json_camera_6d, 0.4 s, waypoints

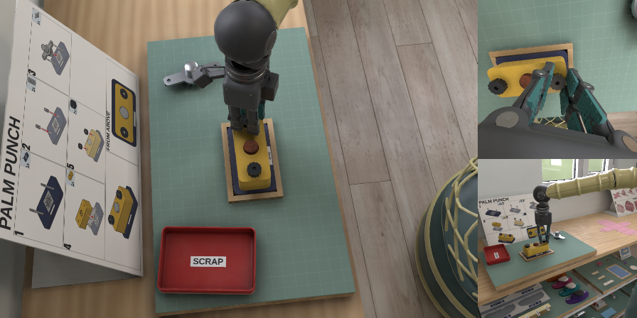R 16 -74 999, 3 45 89, 29 -86 42, 21. Camera 964, -3 -45 -89
{"arm": {"position": [0.016, -0.074, 0.999], "rotation": [-0.956, -0.249, 0.157, 0.293, -0.857, 0.424], "gripper": 0.021}}

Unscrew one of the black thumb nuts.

{"arm": {"position": [0.015, -0.074, 1.000], "rotation": [-0.956, -0.250, 0.155, 0.292, -0.857, 0.423], "gripper": 0.037}}
